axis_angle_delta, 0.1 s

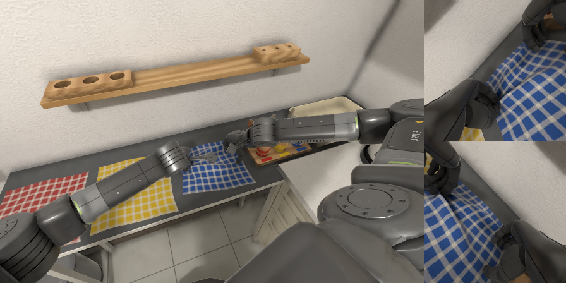R 398 -378 15, 0 0 -100, 100 -4 0, 46, tips 15 15 125, 21 75 125, 4 77 126, -12 76 122, -28 78 109. L 440 -197 15, 1 0 -100, -86 50 -1, 0, tips 17 -52 119, 21 -65 125, 4 -58 125, -13 -58 122, -27 -60 109. Base. Head -34 46. Camera 57 -49 574, 57 -39 -72, -57 -82 0

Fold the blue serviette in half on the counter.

right position: -0.1 0.0 -0.5; rotation: 0.96 -0.25 0.12 0.1; gripper: 2.9; thumb: 0.0 0.3 0.0; index: 0.0 -0.4 0.0; middle: 0.0 -0.6 0.0; ring: 0.0 -0.4 0.0; little: 0.1 -0.5 0.0
left position: 0.0 0.0 0.0; rotation: 0.26 0.96 0.11 0.1; thumb: 0.2 -1.8 -1.0; index: -0.1 1.4 -0.5; middle: 0.0 0.9 -0.4; ring: 0.0 0.0 0.0; little: 0.0 0.0 0.0
base: 0.0 0.0 0.0
head: -0.1 -0.1
